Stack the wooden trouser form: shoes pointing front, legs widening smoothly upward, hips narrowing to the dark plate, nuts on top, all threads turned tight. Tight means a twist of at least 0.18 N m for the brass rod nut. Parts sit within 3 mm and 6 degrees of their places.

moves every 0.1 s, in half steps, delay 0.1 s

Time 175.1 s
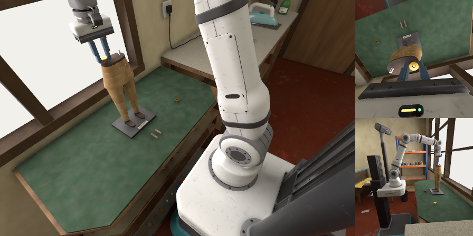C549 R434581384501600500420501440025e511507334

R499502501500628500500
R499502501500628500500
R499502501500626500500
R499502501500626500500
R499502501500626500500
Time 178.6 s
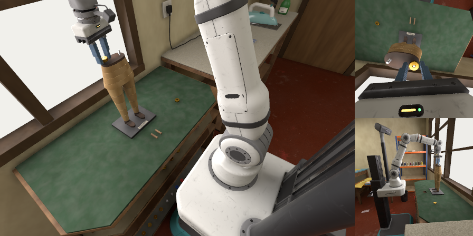C549 R434581384501600500473500404033e511508334

R500500500500372500500
R500500500500372500500
R501500499500372500500
R501500499500370500500
R500498500500370500500
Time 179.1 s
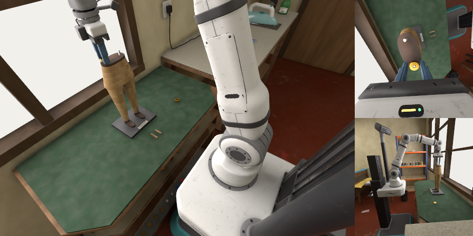C549 R434581384501600500574499433033e511508334

R500498500500372500500
R500500500500372500500
R500500500500372500500
R500500500500378500485
R500500500500420500500
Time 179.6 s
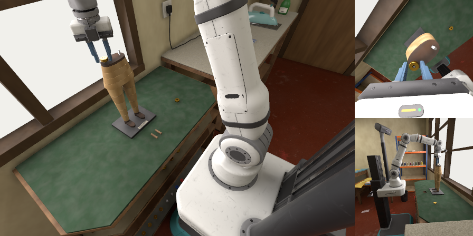C549 R434581384501600500593499537033e511508334

R500500500500466500500
hold
hold
hold
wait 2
R500498500499550501500
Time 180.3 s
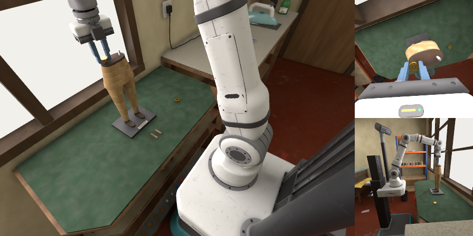C549 R434581384501600500574499567025e511508334

R500498500499598501500
R500498500500626500500
R500498500500628500500
R499498499500630500500
R499498499500630500500
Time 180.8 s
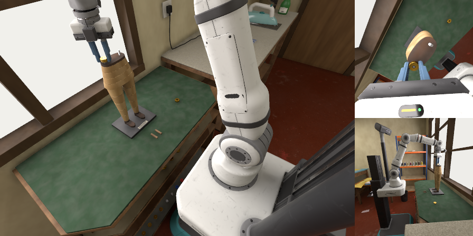C549 R434581384501600499600499498025e511508334

R499498499500628500500
R499498499500628500500
R499498499500630500500
R497498500500630500500
R497498500500628500500
